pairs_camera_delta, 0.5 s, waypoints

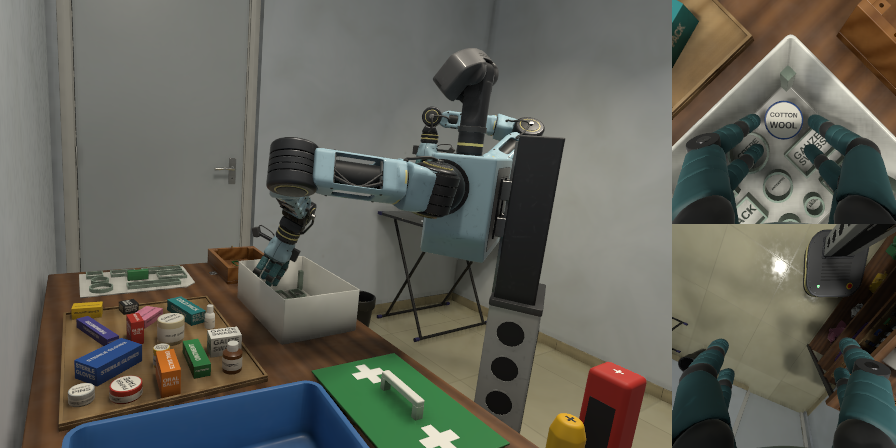R 309 -148 1480, -8 98 19, -46 13 -88, 112, tips 19 -66 131, 19 66 131, -19 66 131, -19 -66 131. L -187 154 1124, -43 86 26, 24 -17 96, 48, tips 19 32 131, 19 -32 131, -19 -31 131, -19 31 131. Base. Camera 439, 8 -98 -19

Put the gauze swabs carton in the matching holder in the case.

R: position x=+0 y=+0 z=+1 rotation rx=+0.1 ry=+0.0 rz=+0.1 | L: position x=+4 y=-81 z=-56 rotation rx=+0.5 ry=-4.5 rz=-3.3 grip=+6 thumb thumb_x=+0 thumb_y=+3 thumb_z=+0 index index_x=+0 index_y=-3 index_z=+0 middle middle_x=+0 middle_y=-5 middle_z=+0 ring ring_x=+0 ring_y=+5 ring_z=+0 | base forward=+0 left=+0 turn_left=+0.0
